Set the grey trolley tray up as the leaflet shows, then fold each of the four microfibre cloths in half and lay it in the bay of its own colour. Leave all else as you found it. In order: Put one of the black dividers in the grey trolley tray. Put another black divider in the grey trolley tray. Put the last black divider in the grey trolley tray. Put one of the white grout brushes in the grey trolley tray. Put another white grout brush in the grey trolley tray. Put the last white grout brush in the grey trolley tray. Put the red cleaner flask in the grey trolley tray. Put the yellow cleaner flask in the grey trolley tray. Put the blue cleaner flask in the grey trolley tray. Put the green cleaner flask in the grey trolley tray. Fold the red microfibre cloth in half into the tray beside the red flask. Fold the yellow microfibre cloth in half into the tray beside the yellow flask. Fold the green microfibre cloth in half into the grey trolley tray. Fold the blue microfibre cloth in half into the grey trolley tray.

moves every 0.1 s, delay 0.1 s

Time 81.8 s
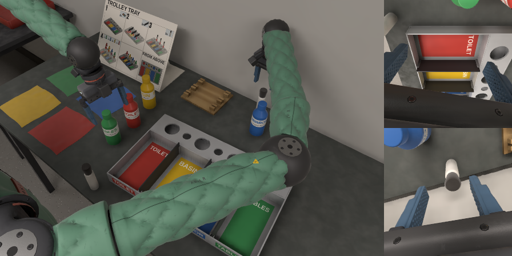C549 R569691476500600500426500567060e548640351 L433677423518598489571495570110e320588490

R503507504
R501501501
hold
hold
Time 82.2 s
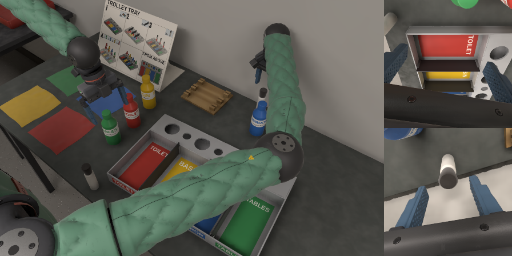C549 R570695478500600500427500568060e547641352 L433677423518598489571495570110e319587490

hold
hold
R500499498
hold
hold
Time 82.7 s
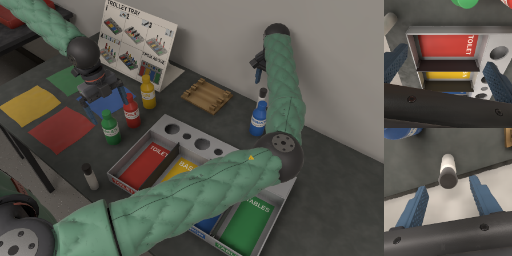C549 R570695478500600500427500568060e547641352 L434677423518598489571495570110e320588490

hold
R499504499
R499511499
R499518499
R500521499
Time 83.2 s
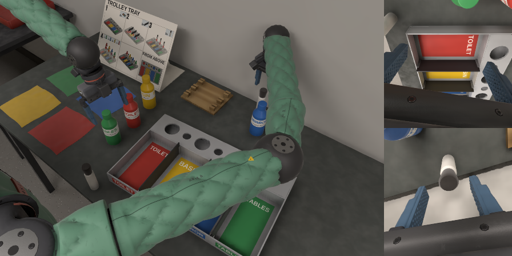C549 R570698477500600500427500568060e547644352 L433677423518598489571495570110e320588490

R499523500
R499523500
R499523499e493514512
R500522499e493512511
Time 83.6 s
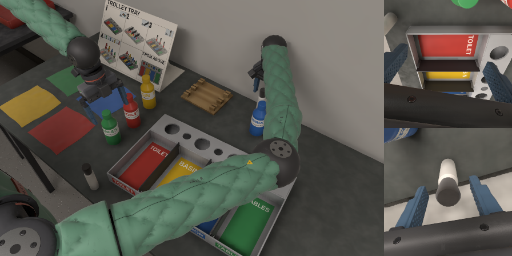C549 R570709478500600500427500568060e547649352 L434677423518598489571495570110e320587490

R499518499
R499513499
R500506499
hold
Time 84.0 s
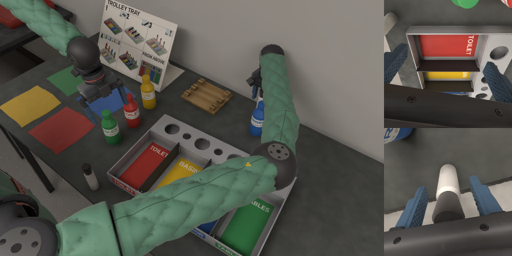C549 R570716478500600500427500568060e546651353 L434677423518598489571495570110e320587490

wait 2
R499498499
R499498499500500500460
R499498499500500500460
R499498499500500500460
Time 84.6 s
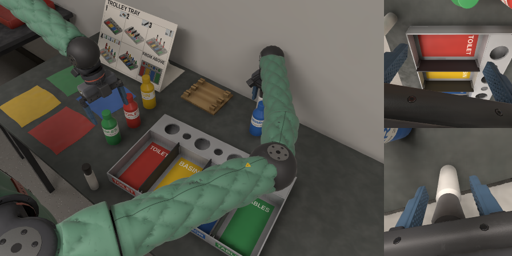C549 R570716478500600500427500568060e546651353 L434677423518598489571495570110e320588490

R499498499500500500460
R499498499500500500470
hold
hold
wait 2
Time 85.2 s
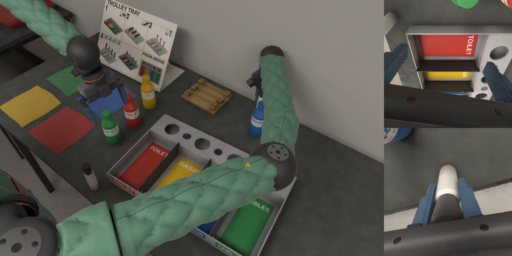C549 R570716478500600500427500568029e546651353 L434677423518598489571495570110e320588490

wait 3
R500490499
R500482499
R499472499
R498468498
R497465498e496487508
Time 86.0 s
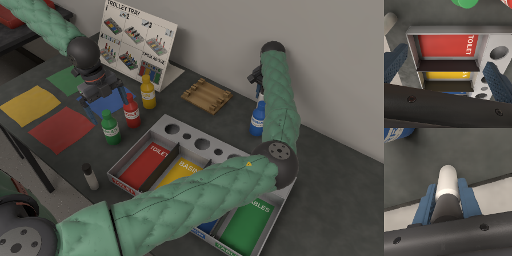C549 R570708478500600500427500568029e547647352 L434677423518598489571495570110e320587490

R492468497e497487506
R480473493500498500500e500492501
R468481488500497500500e503498495
R459485484500496500500e505497490
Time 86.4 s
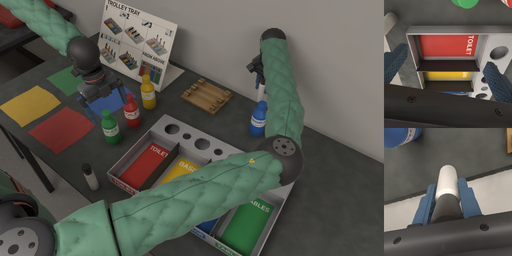C549 R565697476500600500425500567029e549642348 L433677423518598489571495570110e320587490

R455492481499496500500
R456495476499496501500
R458496471500496501500
R466498464500496501500e509506476
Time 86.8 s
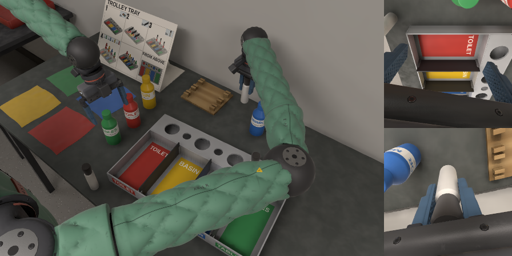C549 R547694467501600500422501562029e553642339 L433677423518598489571495570110e320588490

R472500458500497501500e510503471
R478501454500498501500
R481502453499498501500
R482503451499497500500
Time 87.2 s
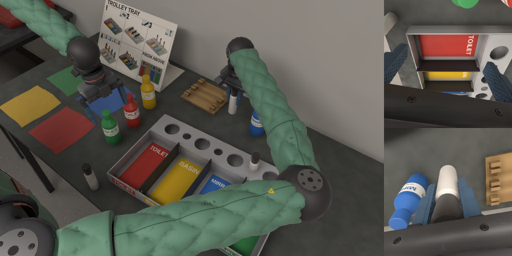C549 R536694450501600501419500559029e558643323 L434677423518598489571495570110e319588490

R483502453e507503466
R482502452500498501500e506501465
R482501454500497501500
R483502455
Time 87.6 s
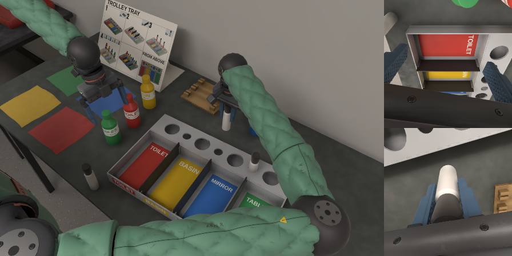C549 R529695430500600501417500556029e561643306 L434677423518598489571495570110e320587490

R485502460499498500500
R489504472
R493505483
R497508492
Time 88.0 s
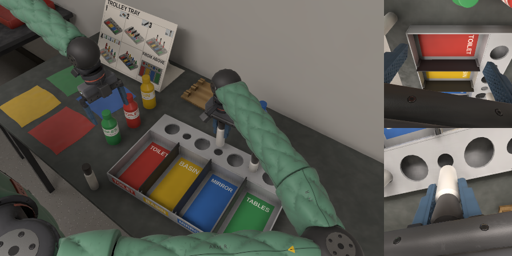C549 R524697416501600500416500554029e562644296 L434677423518598489571495570110e320588490

R498510496
R498509499
R498506499
hold
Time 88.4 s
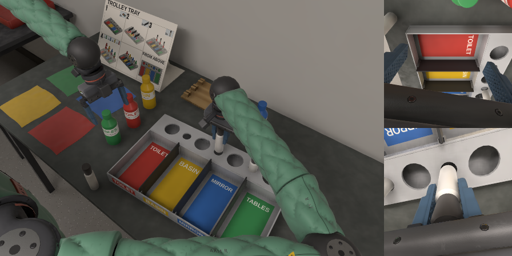C549 R523701415500600500416500554029e562646294 L434677423517598489571495570110e320588490

hold
hold
R499499500
hold
R498500501
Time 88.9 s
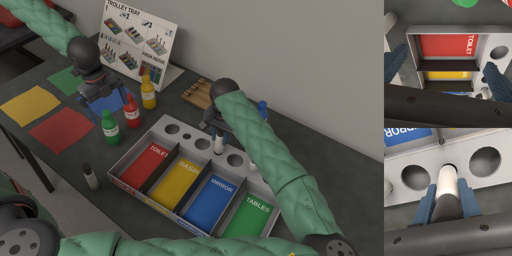C549 R523702415500600500416500554029e562646294 L434677423517598489571495570110e320588490

hold
hold
hold
R499499500
R499500500
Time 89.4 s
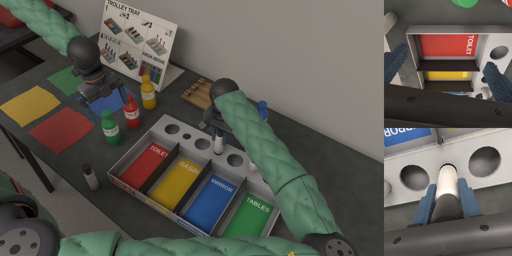C549 R523702415500600500416500554029e562646295 L434677423517598489571495570110e320588490

R499502500
R498503500
R498504500
R499504500
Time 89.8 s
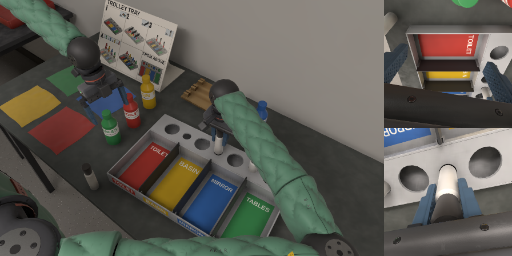C549 R523704415500600500416500554029e562647295 L434677423517598489571495570110e320588490

R499503499
R499502499
hold
hold
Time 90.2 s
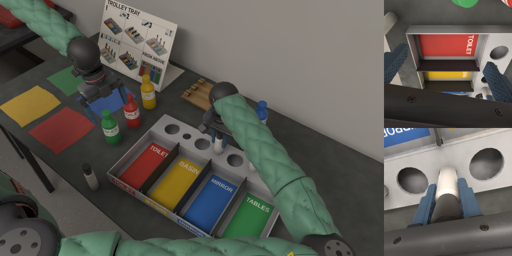C549 R523706415500600500416500554029e562648295 L434677423517598489571495570110e320588490

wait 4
R499497499
hold
hold
hold
R498501500
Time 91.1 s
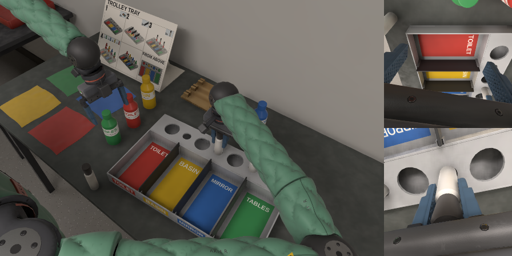C549 R523706415500600500416500554029e562648295 L434677423517598489571495570110e320588490

R498504500e500500505
R499508500
R499509500
R498511500
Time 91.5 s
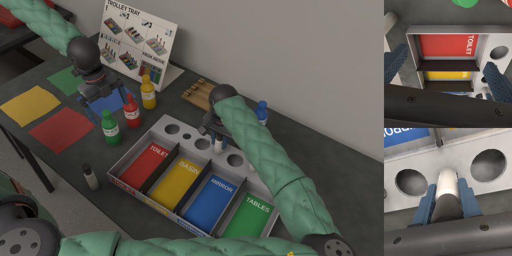C549 R523709415500600500416500554029e562648295 L434677423517598489571495570110e320588490

R499511500
R499509499
R499507499
R499505500
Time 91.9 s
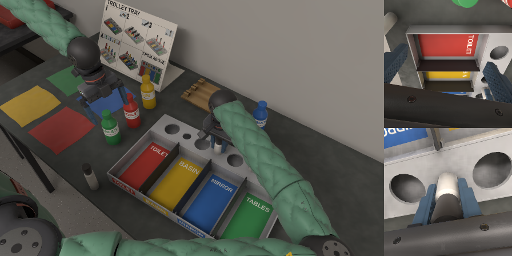C549 R523714415500600500416500554029e561650295 L434677423517598489571495570110e320588490

R499503500
R499501500
R499501499
hold
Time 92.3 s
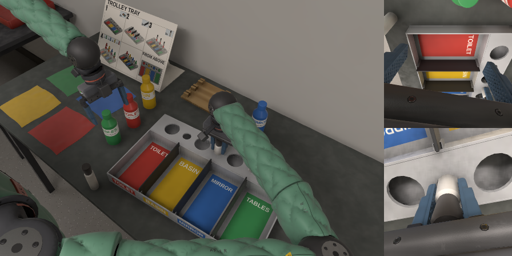C549 R523715415500600500416500554029e561651295 L434677423518598489571495570110e320588490

hold
R499500500500500500531
hold
hold
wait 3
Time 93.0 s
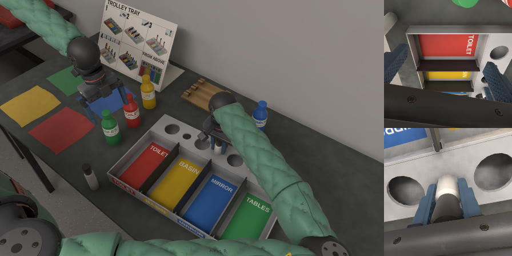C549 R523715415500600500416500554037e561651295 L434677423517598489571495570110e320588490

hold
hold
hold
hold
R499497500 L499497500
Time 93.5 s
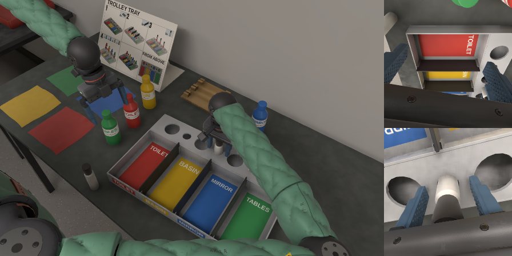C549 R523716415500600500416500554060e561651295 L434677423517598489571495570110e320588490

R499493500e500496505 L499493500e503497501
R498487499e500489505 L499488499e503490501
R498481499e500484505 L498482499e503485502
R499476499e500481505 L498476499e502483502
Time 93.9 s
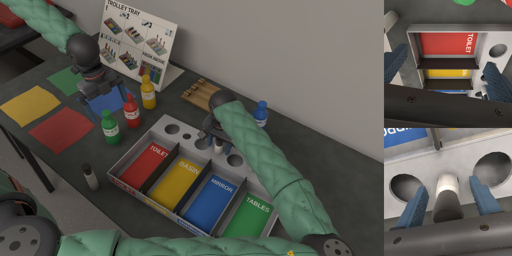C549 R523711415500600500416500554060e561647295 L434673423517598489571495570110e320583490

R499471500e500478505 L499471500e501480501
R499473500e500480506 L499473500e501481501
R499476500e500481506 L499476500e502482501
R499479500e500483506 L499480499e503484502
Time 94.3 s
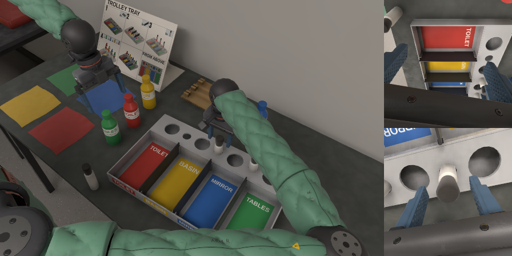C549 R523700415500600500416500554060e561637295 L434662423518598489571495570110e319573490

R499480500e500484505 L499482499e503485502
R499481500e500484505 L498481500e503485502
R498479499e500482505 L498479500e502483502
R498477499e500481505 L498477499e503483502
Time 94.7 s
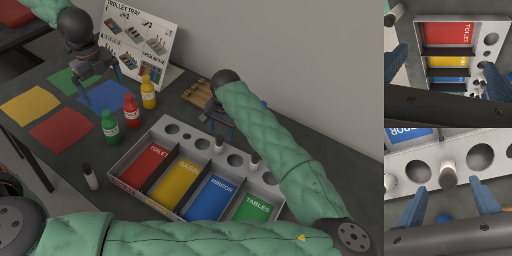C549 R523693415500600500416500554060e561629295 L434654423517598489571495570110e319565490

R498476499e500480505 L499477499e503482502
R499477500e500481506 L499477499e503482502
R499478500e500481506 L499478500e503483502
R499478500e500481506 L498478500e502483502
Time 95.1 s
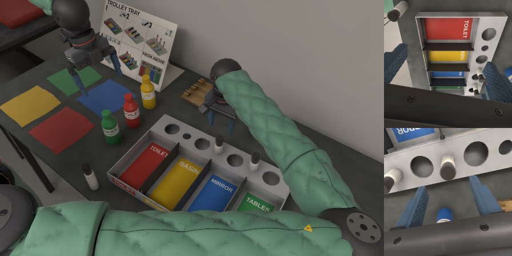C549 R523683415500600500416500554060e561620295 L434645423517598489571495570110e319556490

R499478500e500482506 L498479500e503483502
R498476500e500480506 L499477499e503481502
R498476499e500480506 L499477499e503482502
R499480499e500483506 L498480499e503484502
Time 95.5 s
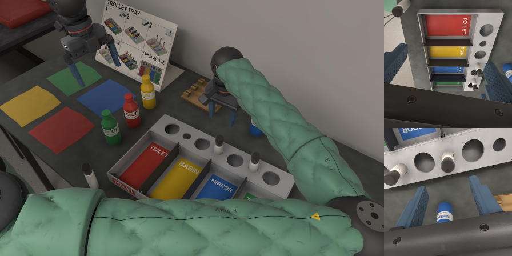C549 R523674415500600500416500554060e561611295 L434636423518598489571495570110e319547490

R499485500e499485506 L498485500e505485503
R499492500e499492507 L499492500
hold
hold
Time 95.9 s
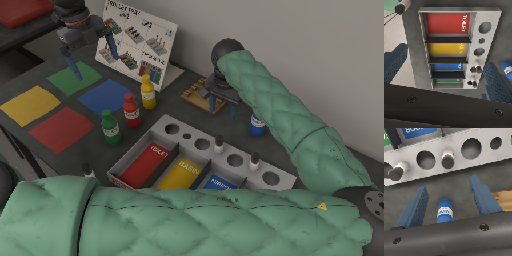C549 R523671415500600500416500554060e561606295 L434633423517598489571495570110e320542490

hold
R498497499
hold
R491498497500498500500 L498501501
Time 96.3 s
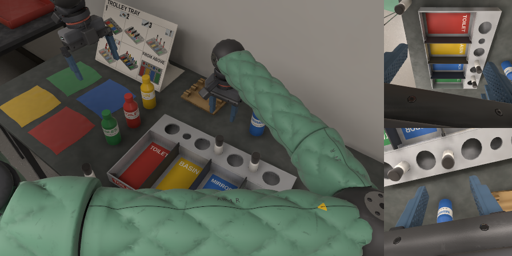C549 R523671415500600500416500554060e561606294 L434632423517598489571495570110e320542490

R481500493500496500500 L499506505501499501500
R469502488500495500500 L500512509501498501500
R459504484500493500500 L501517513501497502500
R453504482500492500500e499506508 L501520515501497502500
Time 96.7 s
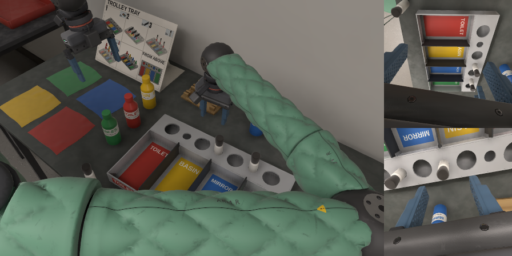C549 R512672410500600500412500548060e561608294 L434637427516598490570496572110e321545491

R450504481500491500500e499504511 L502521515501497502500
R450503481500491500500e499506512 L502521515501498502500
R450504481499491500500e499508515 L501520515501497502500
R452504481499492500500e499508516 L501519515502497502500
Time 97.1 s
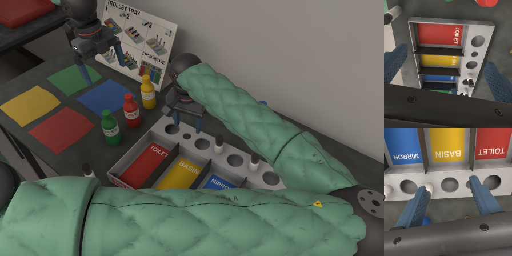C549 R492674403501600500407501536060e561609298 L436647433513599492567497574110e323549493

R451505481500492501500e497509519 L502520515502497502500
R452505481500491501500 L502521514502497502500
R451505480500491500500 L502520515501497502500e512510503
R451504481500491500500 L501520514501497502500
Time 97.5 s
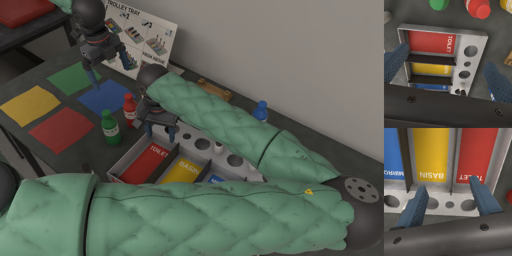C549 R471677395500600500403500524060e560613306 L437656440510599494564498577110e327552494

R451505482499491500500 L502520515502497502500
R452507484499491500500 L502520515502497502500
R453508486500492501500 L502520515501498502500
R453511489500493501500e488517539 L502521515501498502500e513512503
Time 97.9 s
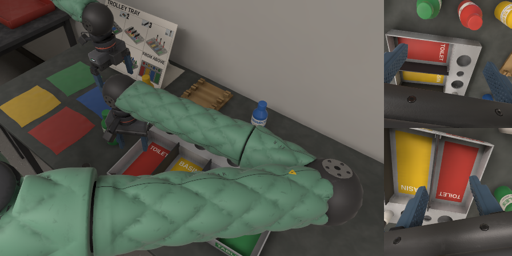C549 R451680388500600500401500511060e556620320 L438665447507600496560499580110e330557496

R456513493500494500500 L502520514501497502500
R456515495500495500500 L502520514502497503500
R458516498500495500500 L502520514502497503500
R458518499500495500500 L503519514502497502500
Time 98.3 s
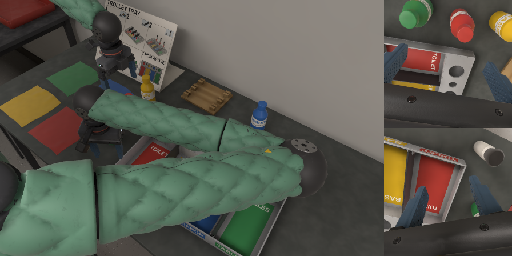C549 R433687386501600500400501503060e548629339 L439674453503600498557500582110e334560496

R458518499500495500500 L502520514501497502500
R463516499500496500500 L502518512501498502500e507523505
R471512499500497501500 L501513509501498501500e503526505
R481508499500497501500 L501508505e501521504
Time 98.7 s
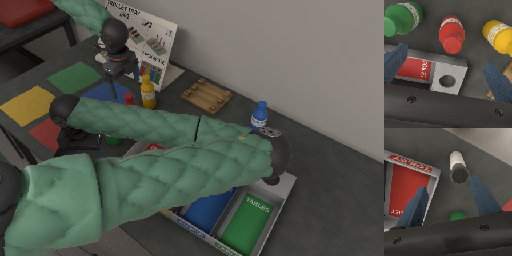C549 R418694386500600500400500497060e538639354 L440682459500600499554500584110e335568498

Le502512502
R499499498
hold
hold
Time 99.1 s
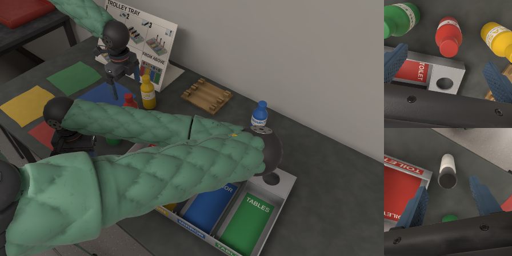C549 R416695386500600500400500496060e536640355 L440683459501600500554500584110e335570498

hold
R500499499
R501500499 L500499499
R501500498
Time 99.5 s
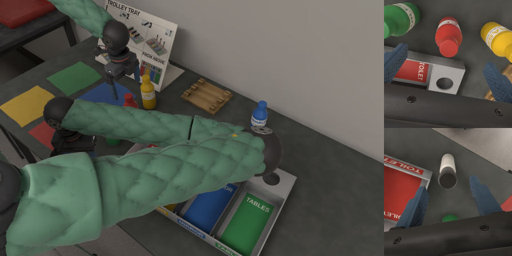C549 R416695386500600500400500496060e536640355 L440683460501600500554500584110e335570499

hold
hold
hold
R500504499
R500510499
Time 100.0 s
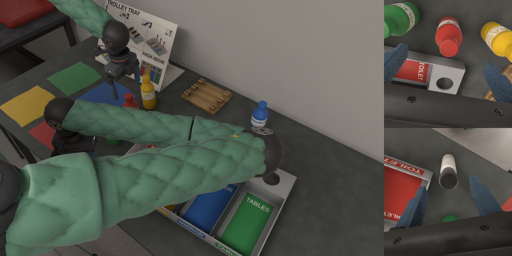C549 R416695386500600500400500496060e536640355 L440683459501600500554500584110e335570499

R500517498
R500521498e501508492
R500524498e500508493
R500523499
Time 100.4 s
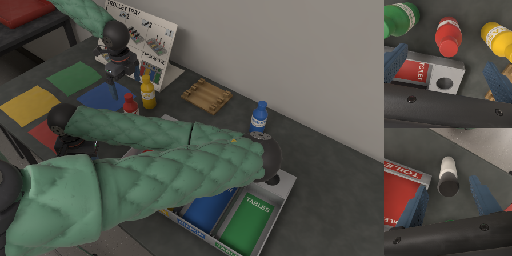C549 R416703386500600499400500496060e536644353 L440683459501600500554500584110e335570499

R499523498
R499522498
R500519499
R500514499
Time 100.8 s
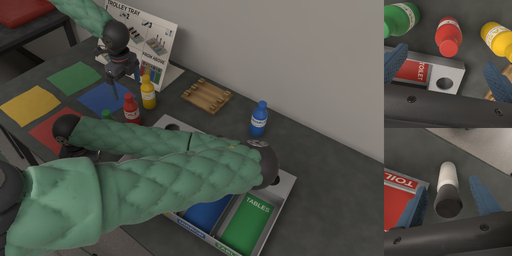C549 R416713386500600499400500496060e535649350 L440683459501600500554500584110e335570499

R500507499
hold
hold
hold
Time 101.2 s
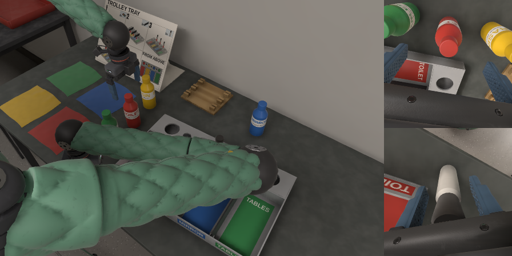C549 R416716386500600500400500496060e535650349 L440683459501600500554500584110e335570499

hold
R500499498501500500460
R500499498501500500460
R500499499500500500460
R500499499500500500467
hold
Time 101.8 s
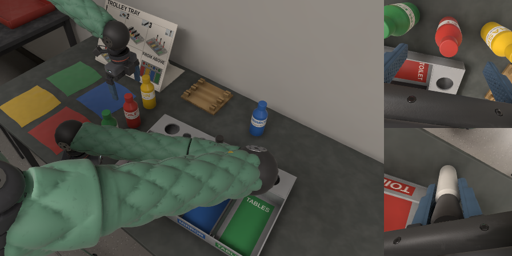C549 R416716386500600500400500496029e535650349 L440683459501600500554500584110e335570499

hold
hold
R500491499
R500482499
R500472499e504484506
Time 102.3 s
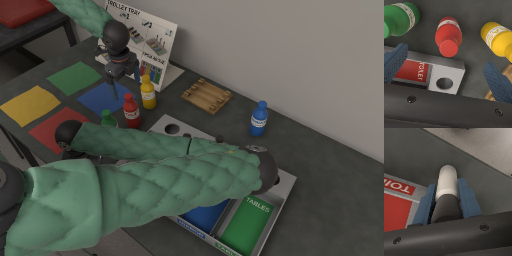C549 R416714386500600500400500496029e535649350 L440683459501600500554500584110e335570499

R499467498e505481508
R500464499e505479508
R502465500500501500500
R512471505500503500500
